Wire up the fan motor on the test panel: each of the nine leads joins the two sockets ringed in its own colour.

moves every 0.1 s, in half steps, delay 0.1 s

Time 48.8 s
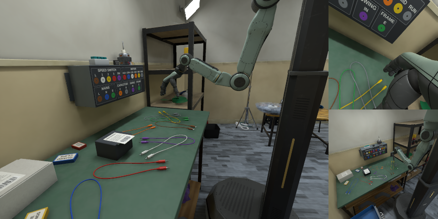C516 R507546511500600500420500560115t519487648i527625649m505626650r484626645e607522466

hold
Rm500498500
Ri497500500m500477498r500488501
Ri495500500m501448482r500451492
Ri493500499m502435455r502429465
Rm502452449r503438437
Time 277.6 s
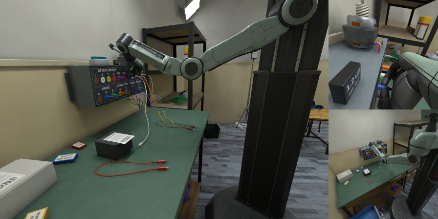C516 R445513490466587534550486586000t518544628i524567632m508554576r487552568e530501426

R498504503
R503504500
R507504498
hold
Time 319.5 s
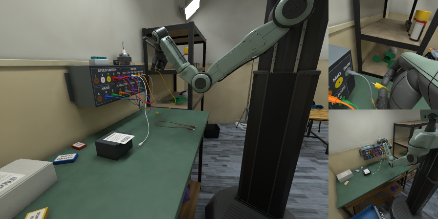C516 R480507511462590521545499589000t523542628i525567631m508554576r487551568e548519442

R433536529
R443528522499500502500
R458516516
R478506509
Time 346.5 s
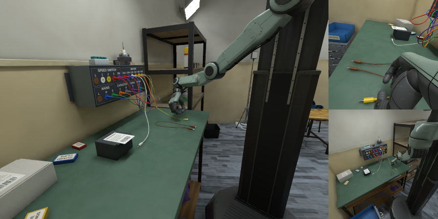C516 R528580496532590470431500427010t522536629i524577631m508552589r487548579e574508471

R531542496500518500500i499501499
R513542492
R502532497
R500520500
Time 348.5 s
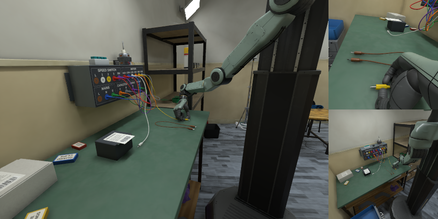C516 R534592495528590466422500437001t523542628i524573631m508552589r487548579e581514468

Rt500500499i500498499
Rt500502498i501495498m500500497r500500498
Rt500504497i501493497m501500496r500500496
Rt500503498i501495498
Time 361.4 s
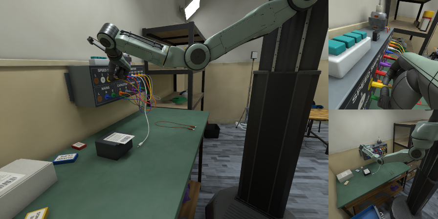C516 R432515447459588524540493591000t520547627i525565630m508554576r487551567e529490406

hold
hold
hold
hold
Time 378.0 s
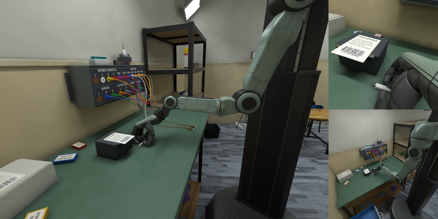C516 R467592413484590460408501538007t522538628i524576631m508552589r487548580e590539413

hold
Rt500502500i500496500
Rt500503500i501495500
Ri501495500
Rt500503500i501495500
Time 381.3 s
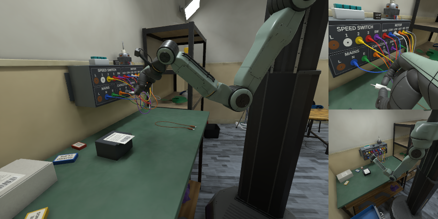C516 R463526424446584502490491599000t522542628i525567631m508554576r487551568e574533403

R488404496505554514500
R472420497503550510500
R453438499500546507500
R439472511496536499500
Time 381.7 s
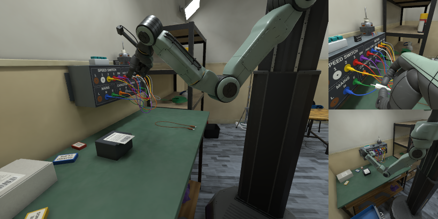C516 R458508425444579526529490595000t522542628i525567631m508554576r487551568e555520395

R433504525493522492500
R433520532492512491500
R434528530492508494500
R438532528494506495500
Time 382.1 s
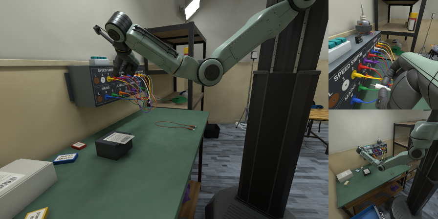C516 R444509430453583531545492589000t522542628i525567631m508554576r487551568e539504395

R445530523
R455520519498500499500
R472510511
hold
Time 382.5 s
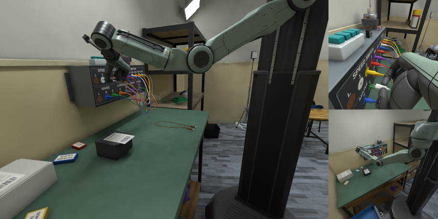C516 R433515435456585531547493588000t522542628i525567631m508554576r487551568e531493398

Rt502509496i501492496
R500500500t501505497i500495497r500501499
Rt501504498i500496498
hold
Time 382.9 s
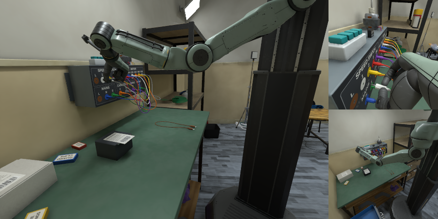C516 R433515436456584530547493588000t522542628i525567631m508554576r487552567e530491398

Rt501505498
R498498499
R493498500
R487498500
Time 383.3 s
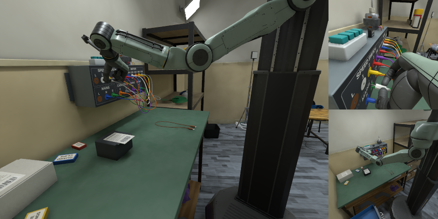C516 R432515436456584530547493588000t522542628i525567631m508554576r487552567e530491398

R486498502
R488500503
R490498503
R492498501
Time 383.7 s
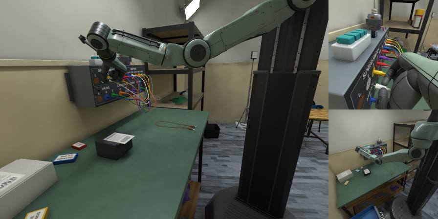C516 R429515436456584530547493588000t522542628i525567631m508554576r487552567e528487398

R494500501
R494498501
R496496502
R496496502
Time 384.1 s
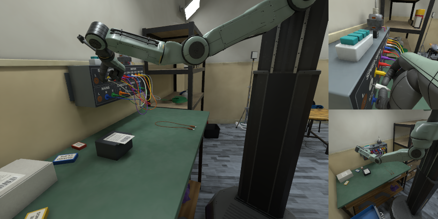C516 R428514436456584530547493588000t523542628i525567631m508554576r487552567e526485399

R496496502
R496494502
Rt501506497i501495497
Rt502507497i501494497
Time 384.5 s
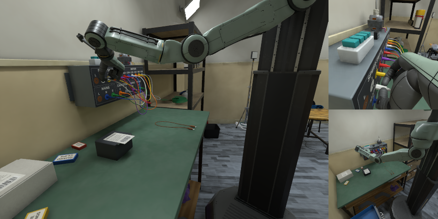C516 R427513437456584530547493588000t522542628i525567631m508554576r487552567e526484399

Rt502508496i501493496
Rt502509496i502492495
Rt502510496i502490495
Rt503513494i503487493r500499501
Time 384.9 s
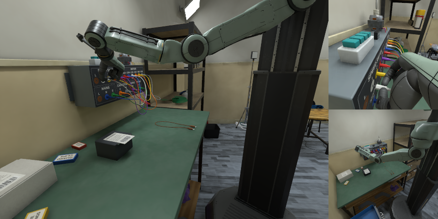C516 R427513437456584530547493588000t522542628i525567631m508554576r487552567e526484399

Rt504521488i504480487m500500501
R498502503t504524486i504477484
Rt504525485i502475482
Rm500500499
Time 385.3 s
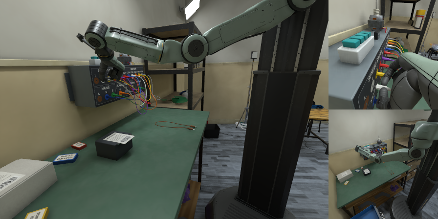C516 R427513437456584530547493588000t521543628i525567632m508554577r487551568e526484399

R496500505
R492500507t506525485
R490500507t506522487i505477483r500501499
R487500508t507525485i506475481
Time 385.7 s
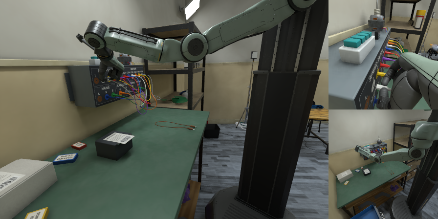C516 R426513437456584530546493588000t521543628i525567632m508554576r487551568e525483399

R488500506
R484500508
R483500509
R482500511
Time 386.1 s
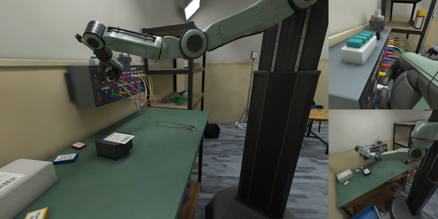C516 R425514438456585530547493588000t521543628i524567632m508554576r487552567e524480399

R483500509
R484500508
Rt505524485i506475482
hold
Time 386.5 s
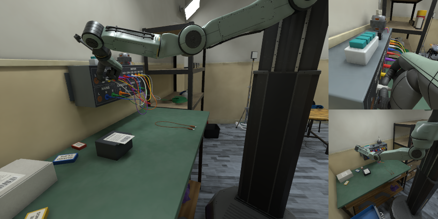C516 R424513438456585530547493588000t520543628i524567632m508554576r487552567e523477399

hold
R487502508
hold
R494502505
R499502504
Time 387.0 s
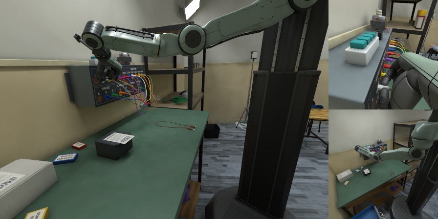C516 R424513438456584530547493588000t520543628i524567632m508554576r487552567e523476400

R504502501
R508502499
R508502499
hold
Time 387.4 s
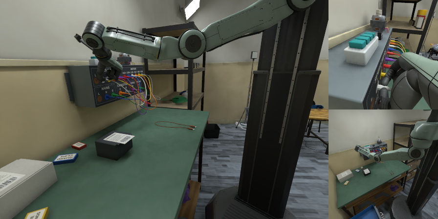C516 R424513438455584530546493588000t521543629i524566632m508554576r487552567e524480399

R507502498
hold
Rt503518490i504482488
R501500498t501506497i501494497
R500498497t500499500i500501500
hold
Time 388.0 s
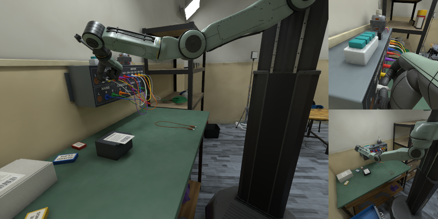C516 R424513438456585530547493588000t521543629i524567632m508554576r487552567e524479399

R502496497
R517484491
R537470485t500497500i500502500
R554470478t500494500i499507499m500499503r500499502
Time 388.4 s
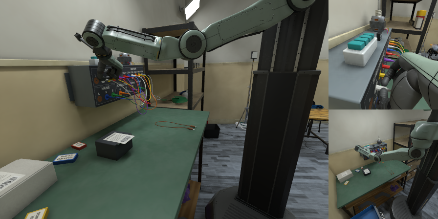C516 R426512437456585530547493588000t521542629i524568632m508554576r487552567e525481399

R564478476t501491500i499510499m500498508r500498506
R564492478498496499500t501491501i499510498m500498509
R558512489496486495500t501495500m500499509r500499506
R556528500496478492500t500499500i499502500m500500506r500499506
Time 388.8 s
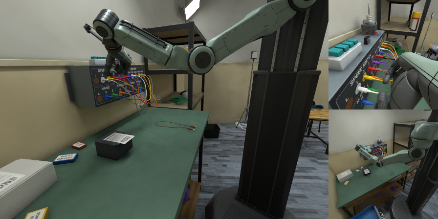C516 R438507432455585529545494589012t522534629i523577631m508552582r487550572e532496397

R555536507494472491500t500502499m500501504r500499506
R554538511492464491500r500499505
R556540515494458491500t500501500m500500501
R561540519499452492500i500500499m500500501
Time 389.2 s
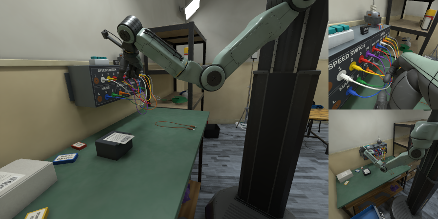C516 R451514432455588514524496597013t522533628i523579631m508553589r487549579e545512400

R564536518500448493500
R569534522500446493500
R570536523502446491500
R569540525502448491500
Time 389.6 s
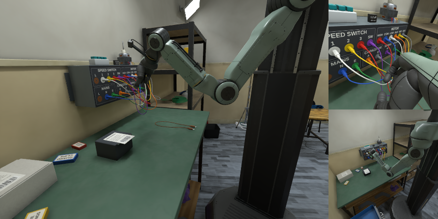C516 R465523436459591497485496599013t522534629i523579630m508552589r487549580e564527408

R569542525500448490500
R569546525499446492500
R569550525498446493500
R571554526494446495500
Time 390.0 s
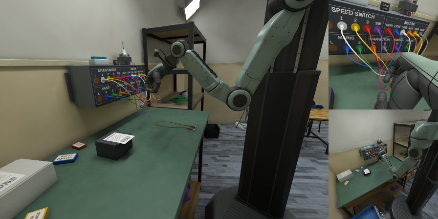C516 R481532441469594483446498584013t522534629i523579630m508552589r487549580e582536415

R568554526491446498500
R565556530493446500500
R561560532494446498500
R557564538495446496500
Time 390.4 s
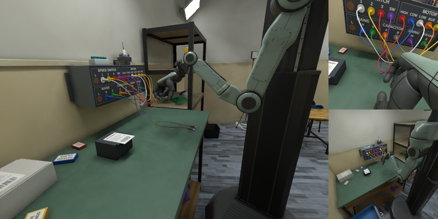C516 R496544446481593468417502555013t522534629i523579630m508552589r487549580e597540418

R554568544498446496500
R552570547499446494500
R550568550498446493500
R550564550496446495500
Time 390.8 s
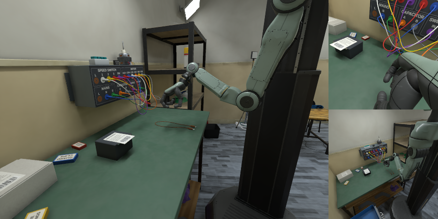C516 R509559455499592462402506517013t522534629i523579630m508552589r487549580e600540424

R551560549496446499500
R550556546495450504500
R547554541492454507500
R537552531492466507500
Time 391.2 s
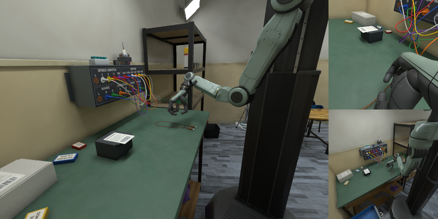C516 R521573466515591461403506477013t522534629i523579630m508552589r487549580e595536435

R524546518495478506500
R512530507499490504500
hold
hold
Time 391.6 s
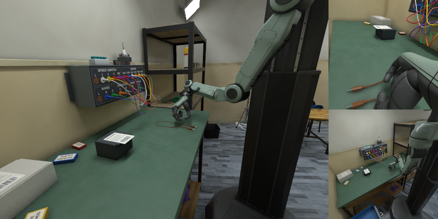C516 R527582471518590459409499459013t522534629i523579630m508552589r487549580e594534441

hold
R521506489500498500500
R545512477500496500500
R557516471
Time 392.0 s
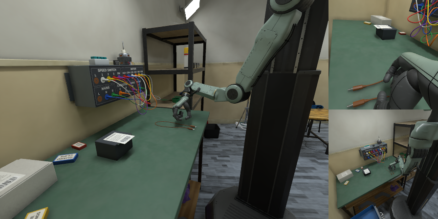C516 R529583470518590460409499459013t522534629i523579630m508552589r487549580e595535440

R556520472501498498500
R535528481
R512532491
R501528498
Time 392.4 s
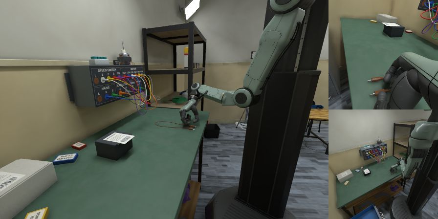C516 R540587464518590461410500457013t522534629i523579630m508552589r487549580e602538432

R498520499
hold
R500502500
Rt500501500i500499500
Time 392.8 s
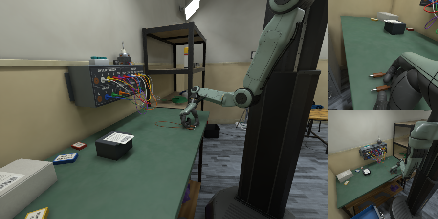C516 R540592464519590461410500457013t522534628i523579630m508552589r487549580e602538432

Rt500504500i500496500
hold
Ri501495500
Rt500502500i501495500
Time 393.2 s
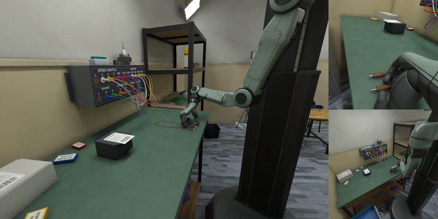C516 R540592464519590461410500457009t523536628i523577630m508552589r487549580e602538432

hold
Rt499502500i500495500
Ri500498500
Rt500503500i500501500
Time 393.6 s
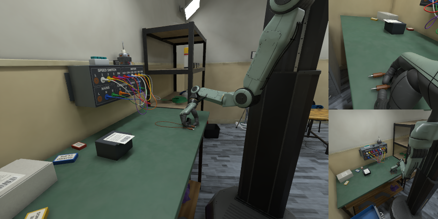C516 R540592464519590461410500457005t523538628i524572630m508552589r487549580e602538432

Rt500500499i500498500
Rt500502499i501496498m500500497r500500497
Rt500504498i501493497m500499496r500500496
Ri501494498
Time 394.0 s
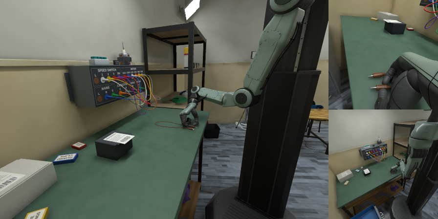C516 R540592464519590461410500457003t522539628i524570630m508553589r487549579e602538432

Rt500503500i500497500m500500496r500500497
Rt500501501i500499501m500500496r500500497
Rt500501500m500500496r500500497
Rm500500497r500501497
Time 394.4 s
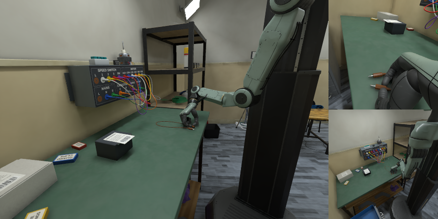C516 R540592464519590461410500457000t523541628i525567630m508552584r487549575e602538432

R500498500t500502499i500498499m500501497
R501480498t500505498i501495498r500501497
R497458498500502500500t500503499i500497499m500501497r500501497
R473448492502516494500t501505499i501496499m500501497
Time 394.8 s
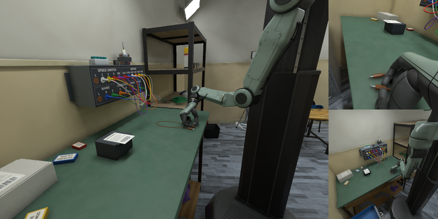C516 R540590464519590461410500457000t522541628i525567630m508553580r487550571e602538432

R448448483504534488500r500501498
R431446475504546488500t500506498i501495498m500501498
R423442469503550490500t500506497i501494496
R424436465501552496500t500507497i501493496r500501499
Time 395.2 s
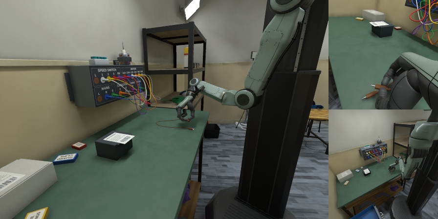C516 R530578461516590459403508478000t523542629i525567631m508554577r487551568e602539428

R428434463497552500500t501508496i502492495
R429430461495550504500t501509496i502491495
R429430458493550502500t501510495
R429434458494550501500i501490494
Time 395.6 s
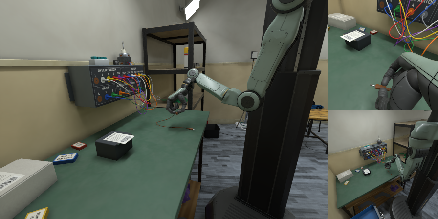C516 R513564452502589455402510517000t523542628i526566630m508554576r487552568e602540423

R429434458496550499500
R427436460496552499500
R428438463497554500500
R429438464499554502500
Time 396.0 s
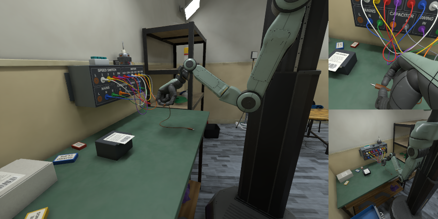C516 R496549443485588455416512552000t523542628i525566630m508554576r487552567e597540420

R431438465500554503500
R434438468501554506500
R436438469501554508500
R436442469500554507500
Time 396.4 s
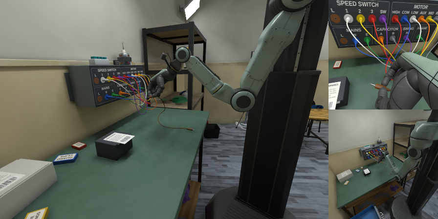C516 R480535436466587465443511582000t523542628i525566630m508554576r487552567e586537416

R433446469498552509500
R431448468497552510500
R433448466496554509500
R434448465496554509500
